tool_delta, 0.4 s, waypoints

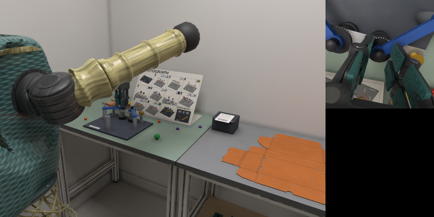R -220 457 1335, 0 100 0, -85 0 53, 30. Base. Camera 563, 1 34 94, 100 -3 0

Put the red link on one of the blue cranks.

R494505479500500500500 B500500500
